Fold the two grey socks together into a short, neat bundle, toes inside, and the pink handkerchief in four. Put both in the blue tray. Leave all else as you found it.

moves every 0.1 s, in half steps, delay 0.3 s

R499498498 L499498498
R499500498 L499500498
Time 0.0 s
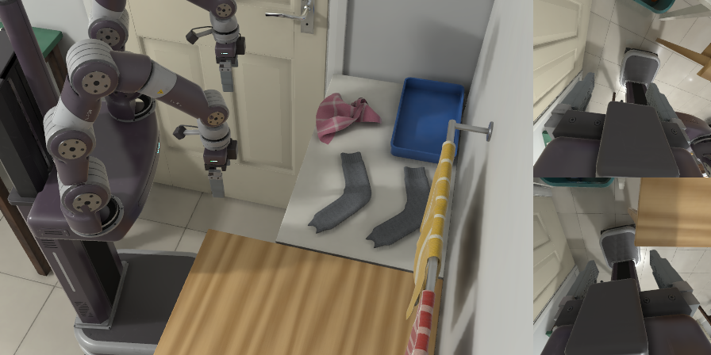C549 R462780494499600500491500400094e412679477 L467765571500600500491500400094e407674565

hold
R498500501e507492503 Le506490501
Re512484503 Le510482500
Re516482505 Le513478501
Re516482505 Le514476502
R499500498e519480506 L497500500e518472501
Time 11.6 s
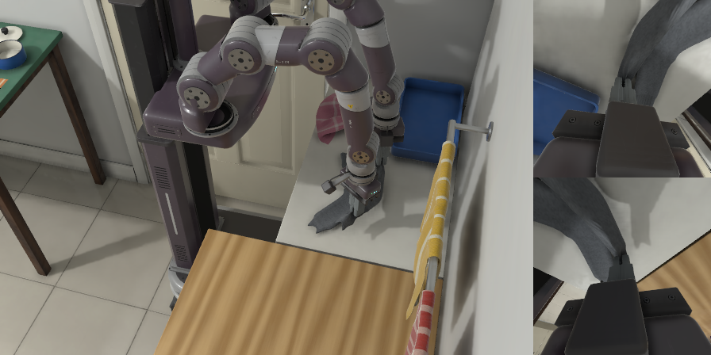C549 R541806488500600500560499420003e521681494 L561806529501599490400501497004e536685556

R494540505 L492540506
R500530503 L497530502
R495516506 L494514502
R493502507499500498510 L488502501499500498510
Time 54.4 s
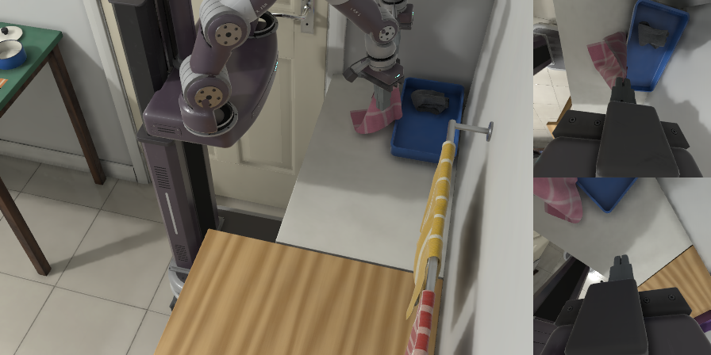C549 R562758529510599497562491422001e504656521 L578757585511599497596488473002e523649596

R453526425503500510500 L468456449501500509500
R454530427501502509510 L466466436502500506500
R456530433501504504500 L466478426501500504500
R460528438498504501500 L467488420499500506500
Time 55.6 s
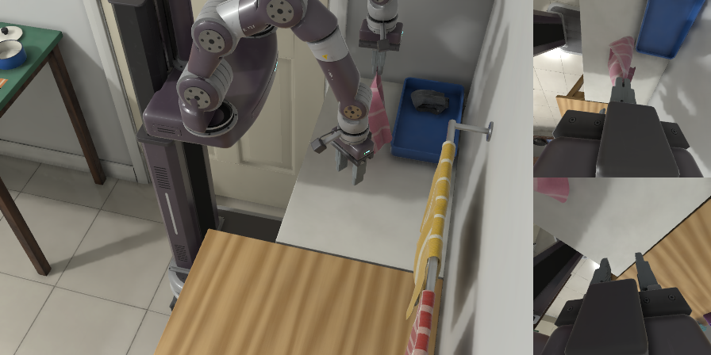C549 R536778486500600501558501418046e503659498 L558743540502600500596499473002e513647579

R488508484 L488498474
R495502496 L495498494498500501500
hold
hold
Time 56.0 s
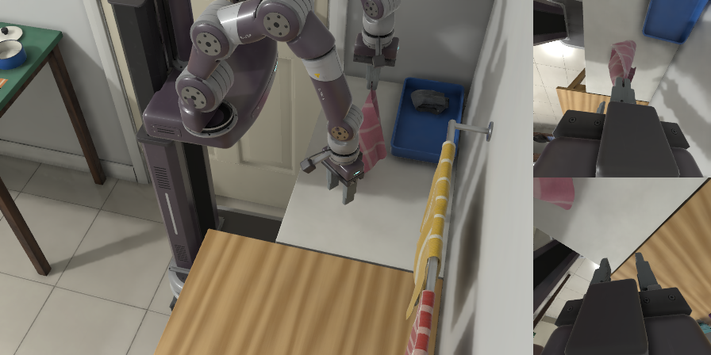C549 R533781480500600500556500417046e503661493 L555743531501600501596500473002e513649573

hold
hold
R501498502
R502498503 L501498504
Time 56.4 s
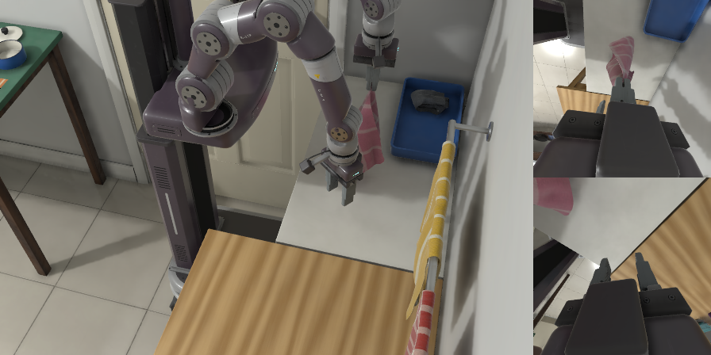C549 R532781480500600500556500417046e503661493 L555743531500600500596500473002e513649573

hold
hold
hold
hold
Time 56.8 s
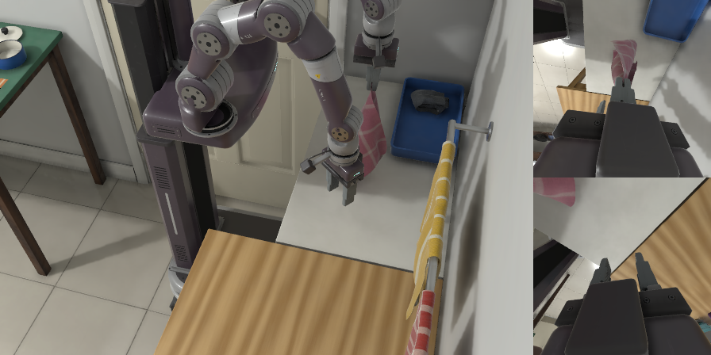C549 R533781480500600500556500417046e504661493 L555743531500600500596500473002e513649574

hold
hold
hold
hold
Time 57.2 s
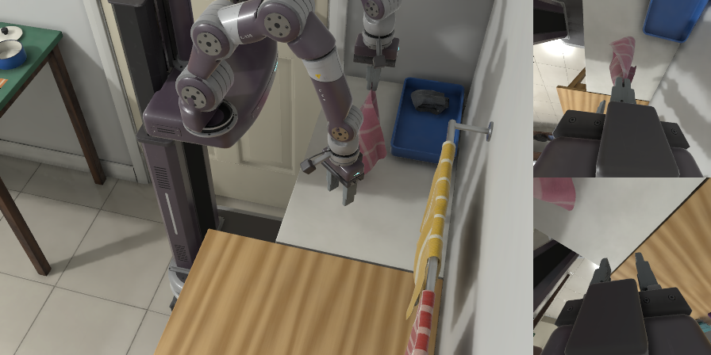C549 R533781480500600500556500417046e504661493 L555743531500600500596500473002e513649574

hold
hold
hold
hold
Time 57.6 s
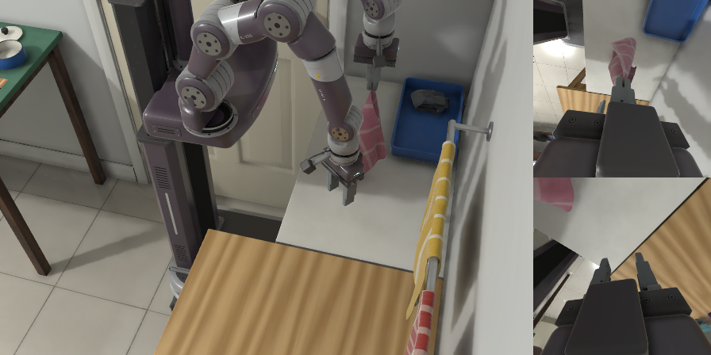C549 R533781480500600500556500417046e504661493 L555743531500600500596500473002e513649574

hold
hold
hold
hold
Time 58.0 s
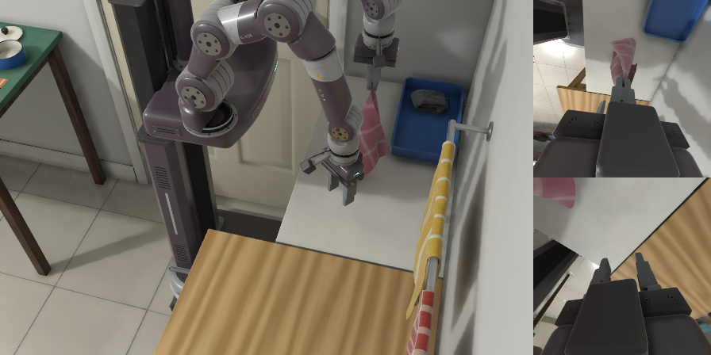C549 R533781480500600500556500417046e504661493 L555743531500600500596500473002e513649574

hold
hold
hold
hold
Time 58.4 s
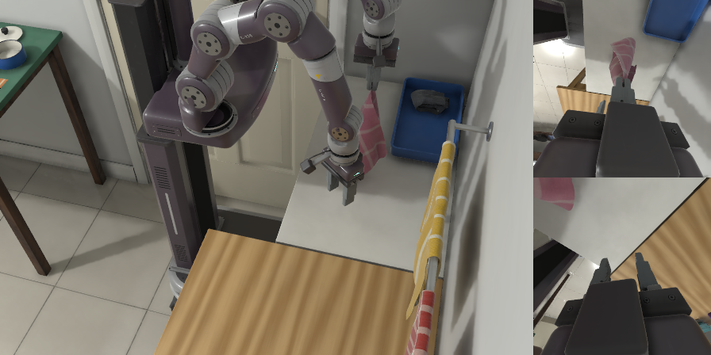C549 R533781480500600500556500417046e504661493 L555743531500600500596500473002e513649574

hold
hold
hold
hold
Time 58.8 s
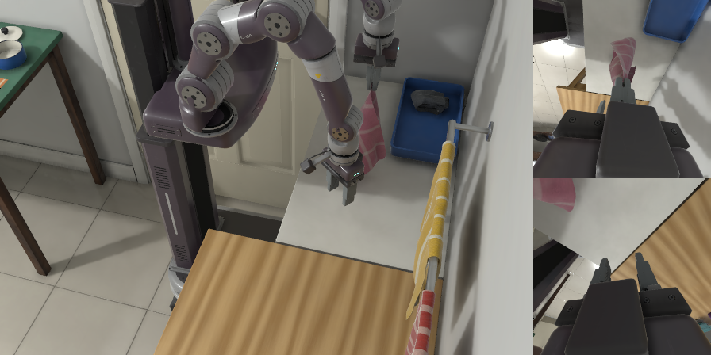C549 R533781480500600500556500417046e504661493 L555743531500600500596500473002e513649574

hold
hold
hold
hold
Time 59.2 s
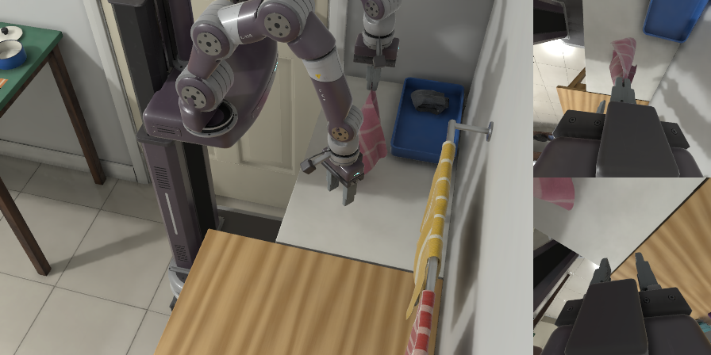C549 R533781480500600500556500417046e504661493 L555743531500600500596500473002e513649574

hold
hold
hold
hold
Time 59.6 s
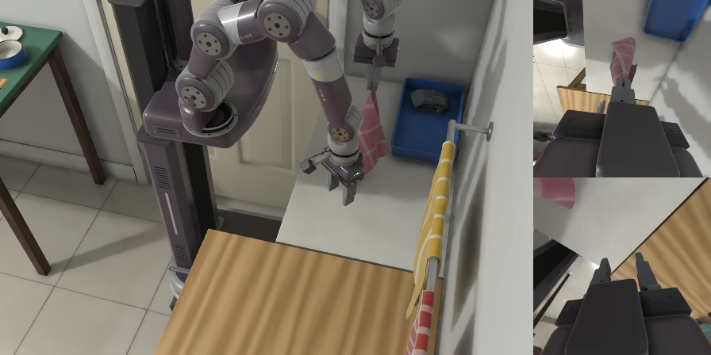C549 R533781480500600500556500417046e504661493 L555743531500600500596500473002e513649574

hold
hold
hold
hold
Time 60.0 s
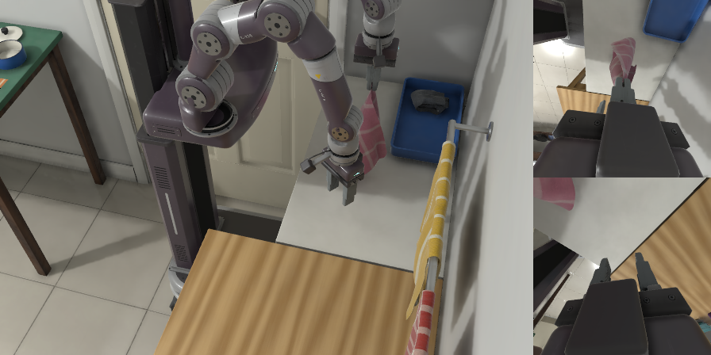C549 R533781480500600500556500417046e504661493 L555743531500600500596500473002e513649574

hold
R492498499500498500500 L503500493502518499500
R486498495500494500500 L508500484505538496500
R481498491500490500500 L512500476506554495500
R476498490500488500500 L516500471505564494500
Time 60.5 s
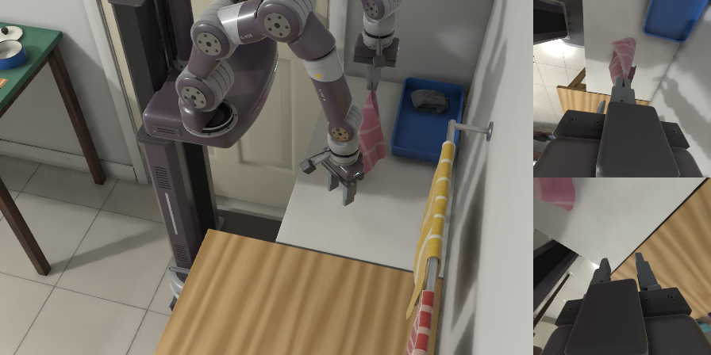C549 R532781480500600500557500418046e503661492 L556743530501600501595500468002e513650573

R473498490500488500500 L519500471506568491500
R475498489500488500500 L518498470505570489500
R475498489498486501500 L518498470503570490500
R475498489498486501500 L520500470503570490500
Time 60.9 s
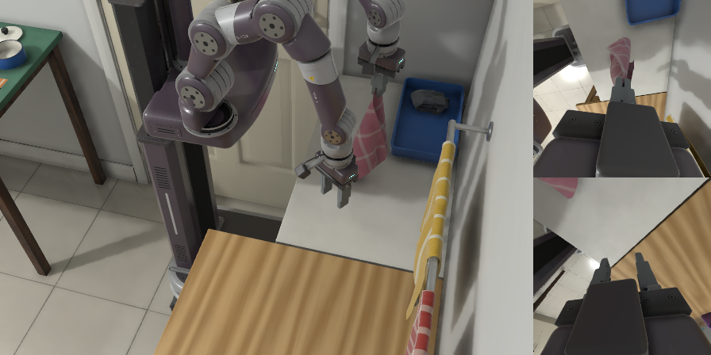C549 R528781477500600500563500423046e501660491 L559743524506600504570499429002e515653568

R476498490500488500500 L519502471502570489500
R476498490500488500500 L518500470499570488500
R473498490498488501500 L518498470497570490500
R475498489498488501500 L519498471497570490500
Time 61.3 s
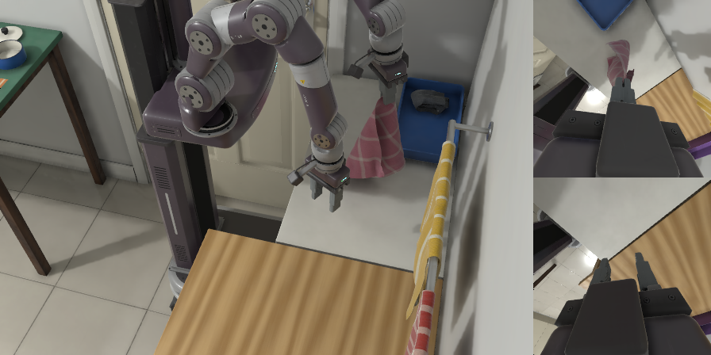C549 R523781474500600500571500429046e498660489 L564743517515599501524497403002e516655565

R476498490500488500500 L519500471496570491500
R476498490500488500500 L519500471494570492500
R479498491500490500500 L515498477494558492500
R485498493498492501500 L510498483495544494500
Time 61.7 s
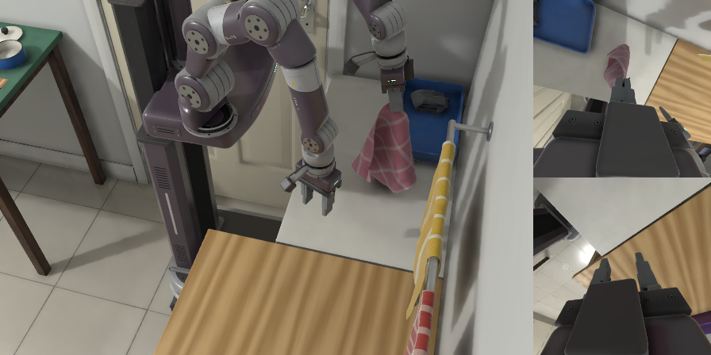C549 R518781472500600500577500437046e495659487 L568744510520597489471496404002e517656564

R490498497 L506498491496526498500
hold
hold
hold
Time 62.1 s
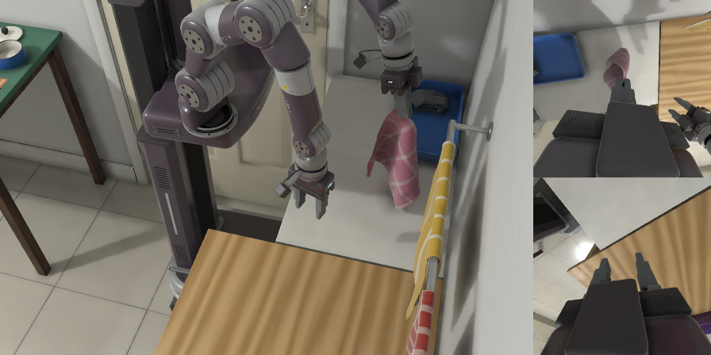C549 R514781470500600500581500441046e494659485 L571744505519596480441494420002e519657564

hold
L497498502
L495498504
hold
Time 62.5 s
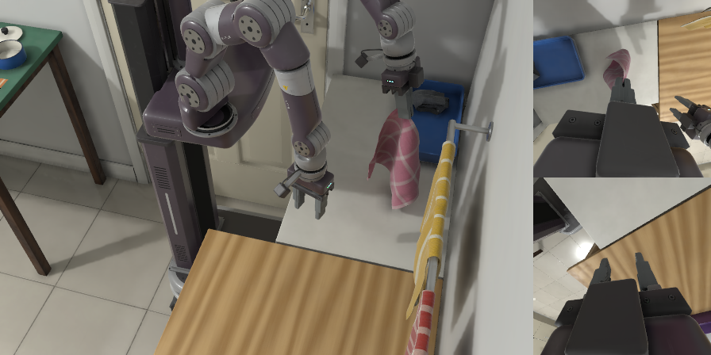C549 R514781470500600500581500441046e494659485 L571744505518596479440494420002e519657564

hold
hold
L500498503
hold
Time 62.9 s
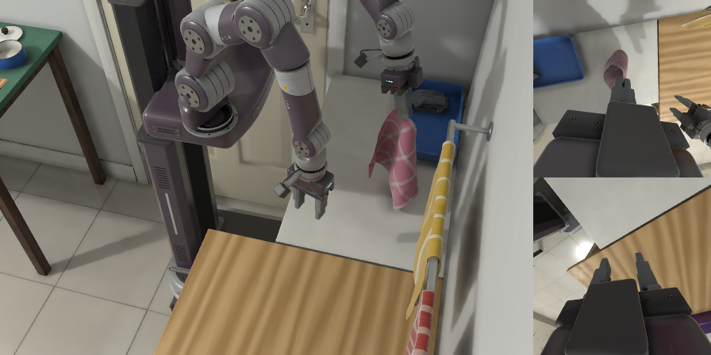C549 R514781470500600500581500441046e494659485 L571744505518596479440494420002e519657564

hold
hold
hold
hold
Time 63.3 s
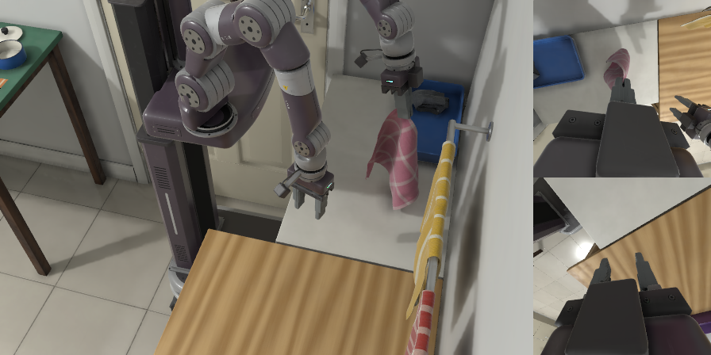C549 R514781470500600500581500441046e494659485 L571744505518596479440494420002e519657564

hold
hold
hold
hold
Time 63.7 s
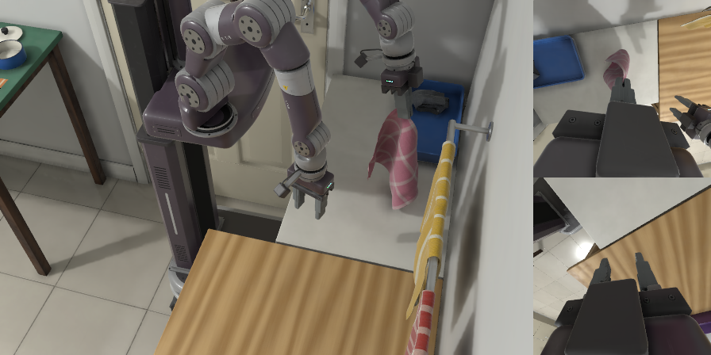C549 R514781470500600500581500441046e494659485 L571744505518596479440494420002e519657564

hold
hold
hold
hold
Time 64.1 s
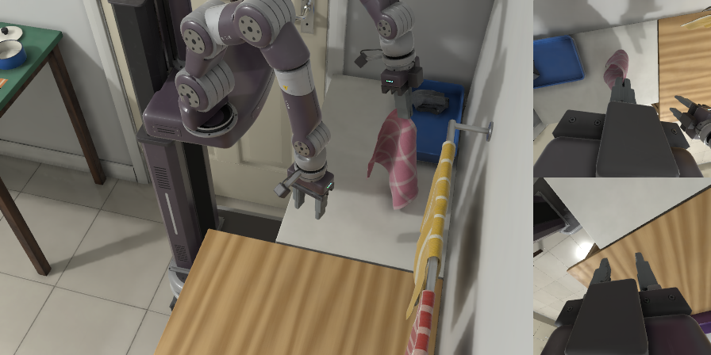C549 R514781470500600500581500441046e494659485 L571744505518596479440494420002e519657564

hold
hold
hold
hold
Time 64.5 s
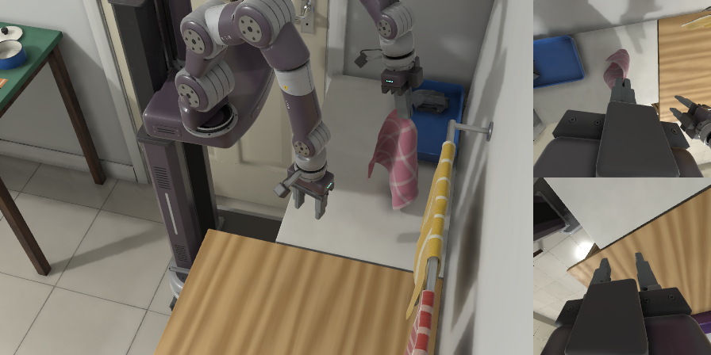C549 R514781470500600500581500441046e494659485 L571744505518596479440494420002e519657564

hold
hold
hold
hold
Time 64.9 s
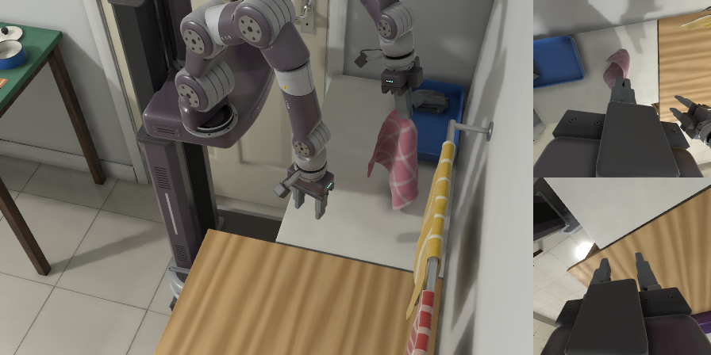C549 R514781470500600500581500441046e494659485 L571744505518596479440494420002e519657564

hold
hold
hold
hold
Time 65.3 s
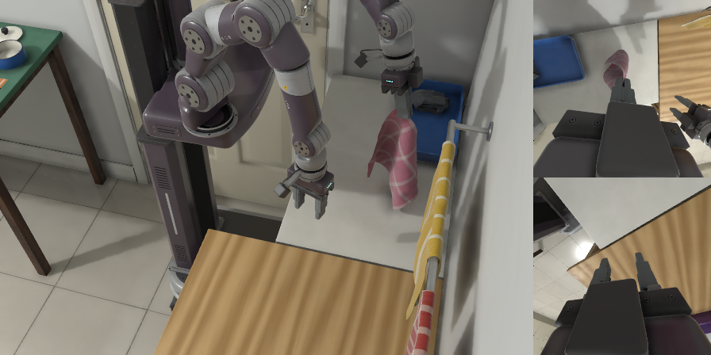C549 R514781470500600500581500441046e494659485 L571744505518596479440494420002e519657564

hold
hold
hold
hold
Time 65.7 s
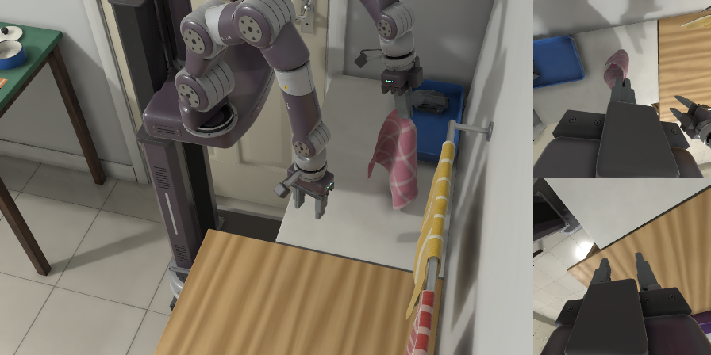C549 R514781470500600500581500441046e494659485 L571744505518596479440494420002e519657564

hold
hold
L499508518503498500500
L497518537505494504500
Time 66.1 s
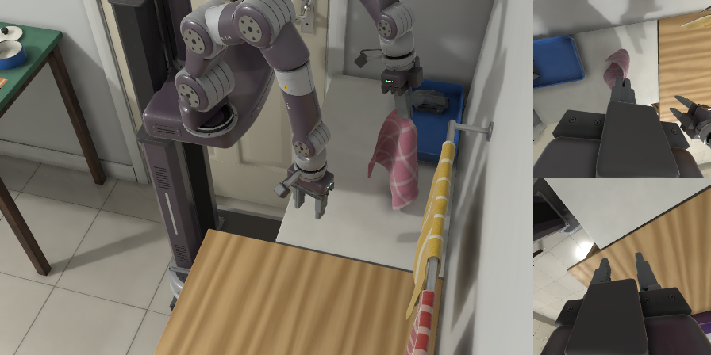C549 R514781470500600500581500441046e494659485 L571744505518596479440494420002e519657564

L498528551507492507500
L497536561509490509500
L495542565509488509500
L494546564509488509500
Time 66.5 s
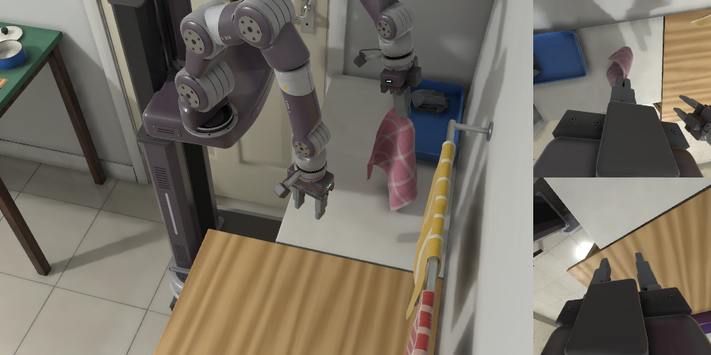C549 R514781470500600500581500441046e494659485 L571748512516597483444495418002e520657566

L495548561507488507500
L496552560507486507500
L495554558505486506500
R500498503500498500500 L495558561506486508500
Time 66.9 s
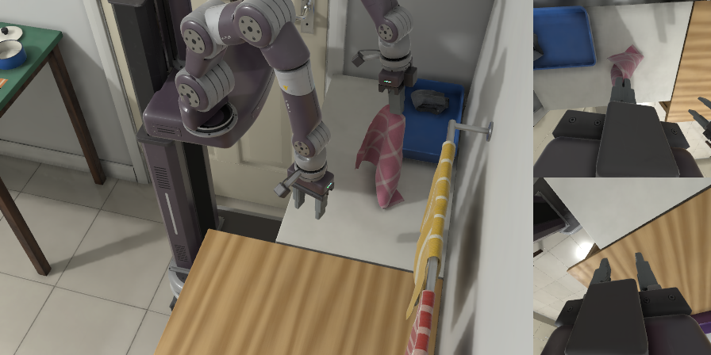C549 R514781470500600500581500441046e494659485 L570760527511599491453497412002e523658568

R503500508500494500500 L496556560505486506500
R505502514500492500500 L495556558505486506500
R510504520499486498500 L495554558505484504500
R516506528499478498500e506502508 L496554560505482504500e534520505
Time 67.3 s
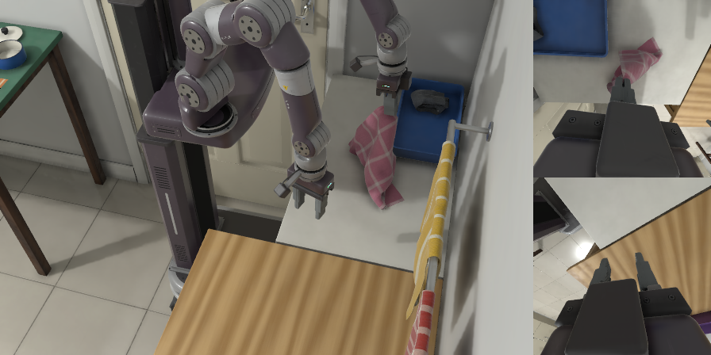C549 R515781470500600500582500443046e494659486 L569771538506600495461498408002e528662570

R519508536500474500500e522506516 L495554558502482503500e521510502
R524510540500470500500 L495554558501482502500
R525510541500468500500 L496556560502480503500
R524508540502470499500 L497554557502480503500
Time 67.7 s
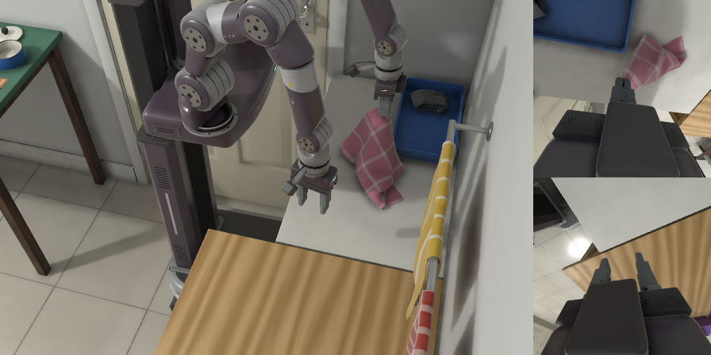C549 R518783476500600500590500456046e497660488 L568783550503600498474499404002e535666571

R519508533502474499500 L497544547501484502500
R513506525500482500500 L494532536501488502500
R506502515500490500500 L495516521
hold
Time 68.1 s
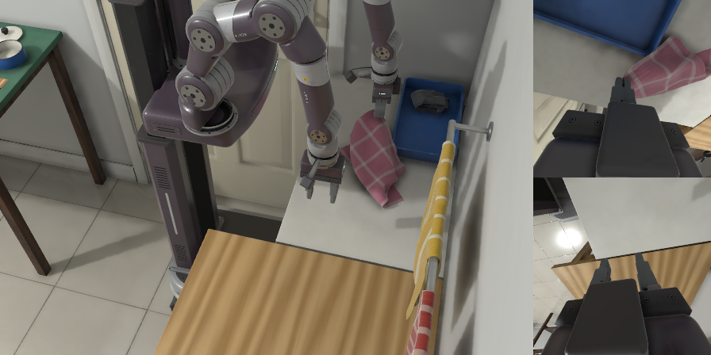C549 R523785484500600500597500477046e502662493 L568795562501600500487500401002e542673575

hold
hold
hold
hold
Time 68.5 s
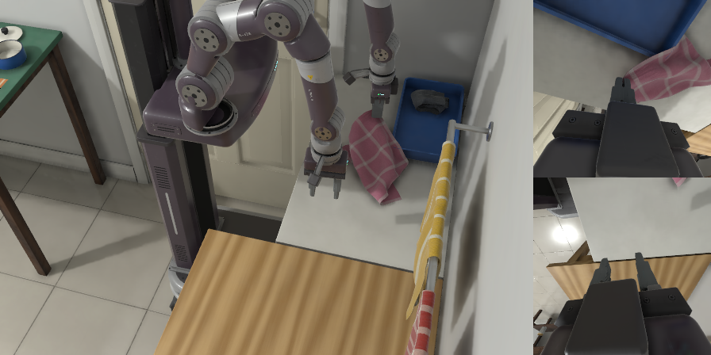C549 R524786485500600500598500481046e503662494 L567797564500600500490500401002e543675576

L500498500
L502500499
L500500500
hold
hold
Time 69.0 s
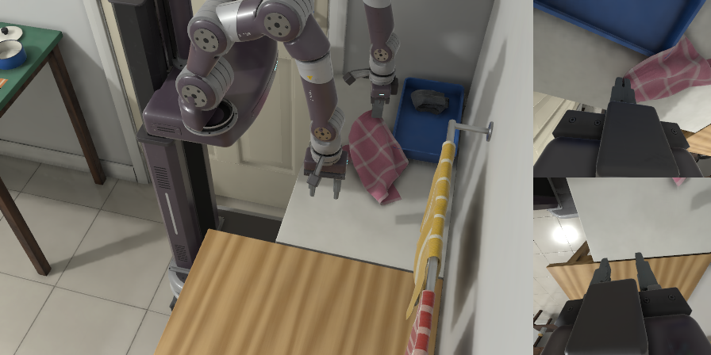C549 R524786485500600500598500481046e503662494 L567797564500600500490500401002e544675576

hold
R502500520 L503496508500494500500
R508502541500502500500 L507494517500488500500
R512502558 L512494523500482500500
R515500571502504499500 L516494528500478500500
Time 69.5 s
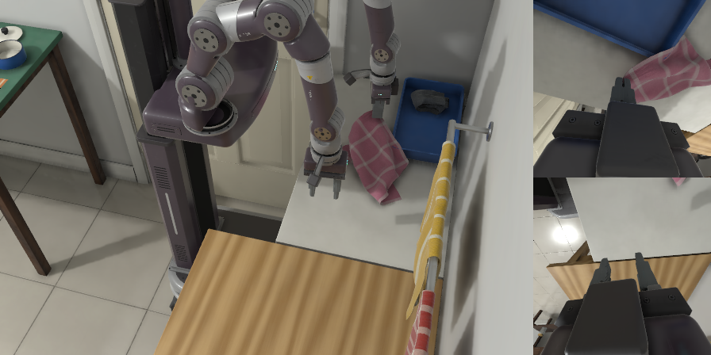C549 R524786487500600500598500481046e504662495 L568797565500600500491500400002e544675576

R515502575502504499500 L516492528500476500500
R515504575 L514492527500476500500
R515504575502504499500 L514492527502478499500
R515506575 L514494527502478499500
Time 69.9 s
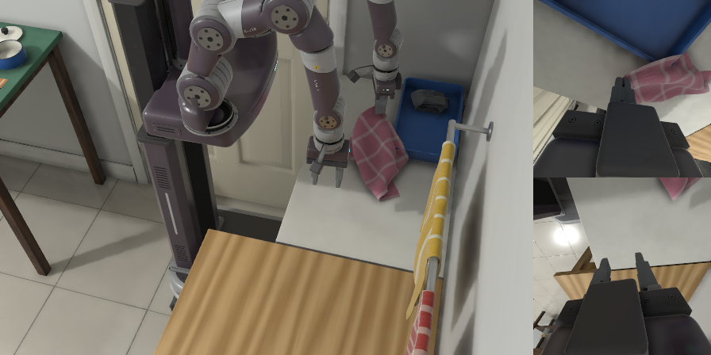C549 R527786499500600500598500479046e506663504 L571796569500600500504500400002e545674580

R515512575502502499500 L513494525500480500500
R518514576502502499500 L512494523500480500500
R517516574502504499500 L511494522500482500500
R518518573 L511494522500482500500
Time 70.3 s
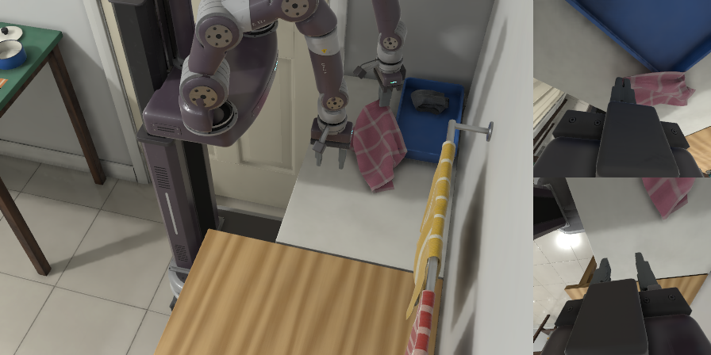C549 R530788515500600499597500477046e509665516 L574795575500600500521500402002e546674585

R518520573500502497500 L510496520502482499500
R519520570502502496500 L509496519502484499500
R519522570502502496500 L509494519500484500500
R519522568 L509494519499484498500
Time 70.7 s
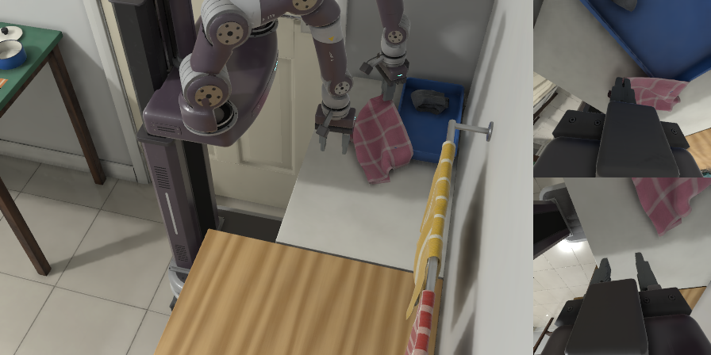C549 R535793533501600499597499474046e512669527 L577794581500600500537500407002e547674588

R515518558500502497500 L508496514500488500500
R510514545 L504498509500490500500
R505506524 L501498504
hold
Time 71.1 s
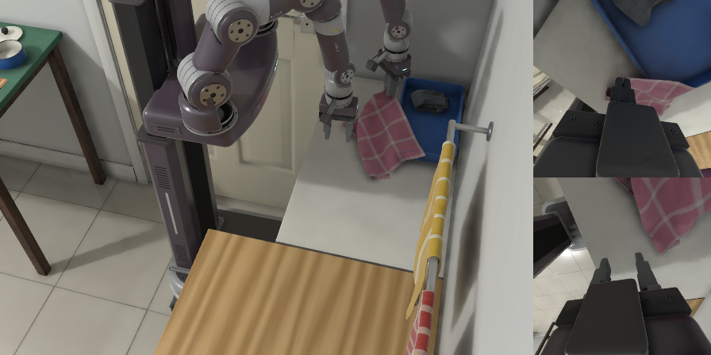C549 R539797545503600498596497473046e513675537 L579794584500600500546500411002e548674591

hold
hold
hold
hold
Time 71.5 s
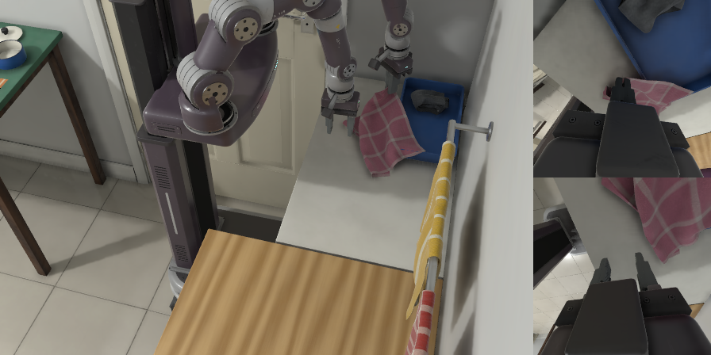C549 R540798550503600499596496473046e513677539 L580794585500600500548500413002e548674591

hold
R498500497
L496498498
hold
hold
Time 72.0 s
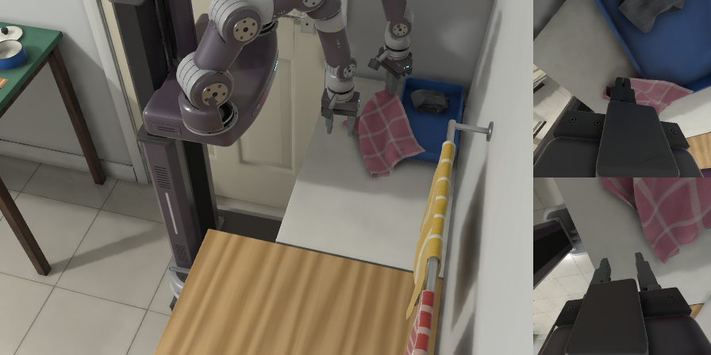C549 R540798550503600499596496473046e514677539 L580794585500600500548500412002e548674591

hold
R499492481504502499500 L496474495500504500500
R502484462510504497500 L496448488500512500500
R503476443515506497500 L494426482500518500500
R502472432515508497500 L493412480501522502500
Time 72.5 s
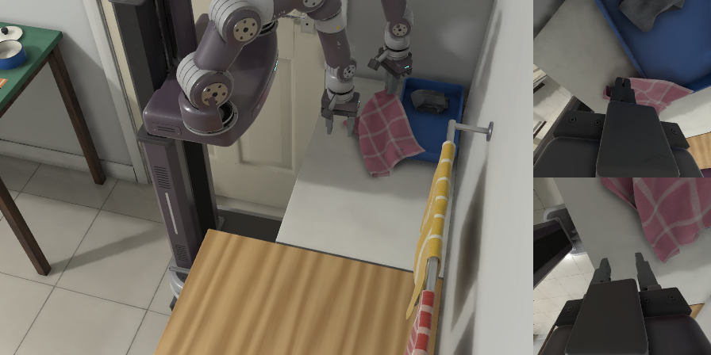C549 R540798549503600499596497473046e514676537 L579793585500600500548500412002e547672591

R503472429516508495500 L495406479501524502500
R504472428516506495500 L494406477500526500500
R504472428518506494500 L493408473500528500500
R505472429518508494500 L495410466502530499500
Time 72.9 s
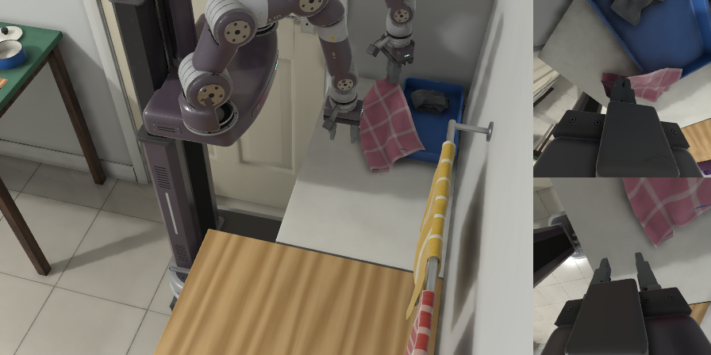C549 R541793537506599510594498467046e511672523 L579777581500600500535500406002e538661591

R506474434520508493500 L494420455500532497500
R509474437523508491500 L495430442502536496500
R509476444523508491500 L497442431501540494500
R510480453522508489500 L496458424500540493500
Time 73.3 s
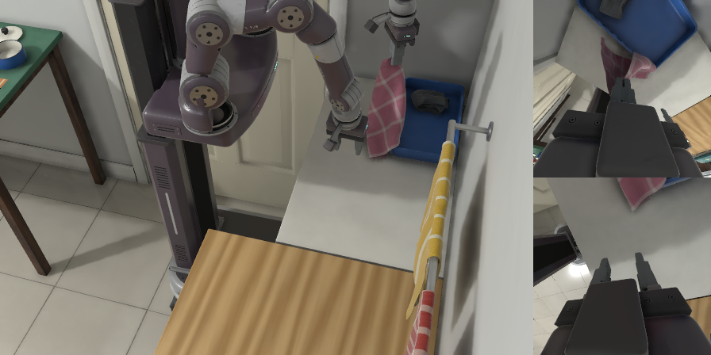C549 R543787522511596524592499462046e503671508 L578757575502600500514500401002e527652590

R512482462522508489500 L497472418499540491500
R512482469522508486500 L497482414497540490500
R511484475522508486500 L498488412496540491500
R511486475521508488497 L498492412496540491500
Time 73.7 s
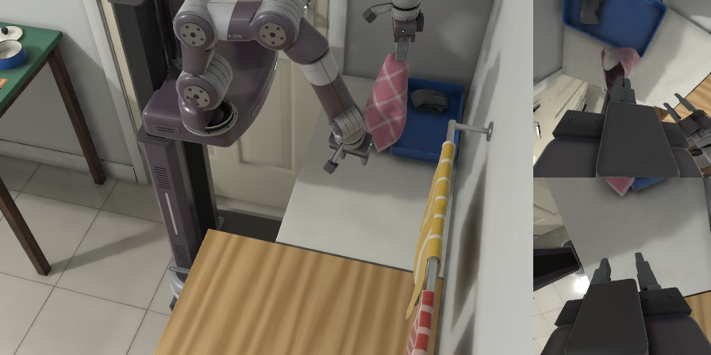C549 R546783510520589541590500456046e499673497 L578746559507600500485501401002e522650584

R512488476521506488500 L498494412495540489500
R511486477521506488500 L498494412493538490500
R511486477522508486500 L497494411493540490500
R511486477522508486500e503520466 L497494414493538490500
